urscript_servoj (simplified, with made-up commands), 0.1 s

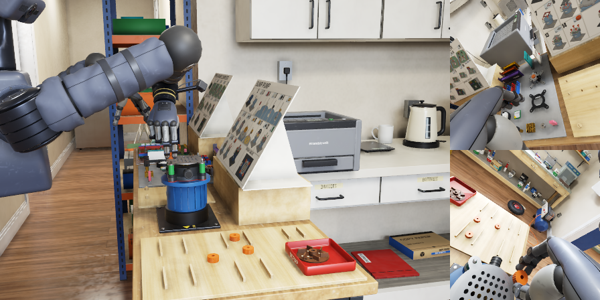R joints 115 14 -110 96 123 -114 -166, 422 -105 208, -2 -4 -100, -47 -88 4, 18, tips 16 27 124, 25 59 126, 6 61 125, -10 43 56, -22 41 51. L joints 66 71 -41 126 70 -91 47, 471 305 240, 0 0 -100, -100 0 0, 96, tips 15 12 123, 21 -106 124, 4 -106 125, -13 -107 122, -28 -104 102. Torso joints 635. Base. Camera -62 -1149 446, 52 83 -20, 85 -53 -1
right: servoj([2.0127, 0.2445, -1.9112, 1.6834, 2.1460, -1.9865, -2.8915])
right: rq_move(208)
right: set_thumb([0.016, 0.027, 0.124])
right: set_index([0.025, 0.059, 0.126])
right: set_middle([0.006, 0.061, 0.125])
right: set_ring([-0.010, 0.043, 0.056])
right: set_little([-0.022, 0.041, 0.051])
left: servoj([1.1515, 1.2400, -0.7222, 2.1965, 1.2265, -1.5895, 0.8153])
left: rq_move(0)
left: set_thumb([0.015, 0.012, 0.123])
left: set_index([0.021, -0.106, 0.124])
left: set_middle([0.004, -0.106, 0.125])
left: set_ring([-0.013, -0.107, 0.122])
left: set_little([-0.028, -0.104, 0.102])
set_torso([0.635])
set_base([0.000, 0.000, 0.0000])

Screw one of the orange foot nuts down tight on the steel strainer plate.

right: servoj([2.0124, 0.2450, -1.9112, 1.6822, 2.1467, -1.9864, -2.8900])
right: rq_move(247)
right: set_thumb([0.018, 0.041, 0.121])
right: set_index([0.023, 0.050, 0.123])
right: set_middle([0.006, 0.056, 0.123])
right: set_ring([-0.011, 0.042, 0.056])
right: set_little([-0.021, 0.041, 0.052])
